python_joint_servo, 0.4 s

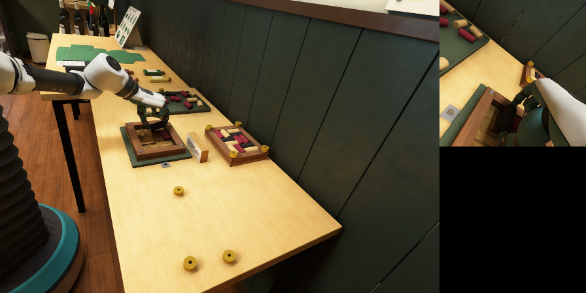R joints -25 40 95 -12 -42 74, 340 -516 52, 15 -12 -98, 75 -63 19, 28, tips 15 18 124, 16 75 126, 6 45 63, -10 43 56, -22 41 51. Torso joints 442. Base. Camera -246 -916 430, 81 24 -53, 37 -92 15
arm.servo_j([-0.435, 0.695, 1.657, -0.208, -0.734, 1.297])
arm.gripper.move(0.028)
arm.move_thumb(0.015, 0.018, 0.124)
arm.move_index(0.016, 0.075, 0.126)
arm.move_middle(0.006, 0.045, 0.063)
arm.move_ring(-0.010, 0.043, 0.056)
arm.move_little(-0.022, 0.041, 0.051)
torso.move(0.442)
base.move(0.000, 0.000, 0.000)

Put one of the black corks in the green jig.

arm.servo_j([-0.429, 0.689, 1.647, -0.211, -0.729, 1.291])
arm.gripper.move(0.013)
arm.move_thumb(0.017, 0.039, 0.120)
arm.move_index(0.018, 0.054, 0.121)
arm.move_little(-0.021, 0.041, 0.051)
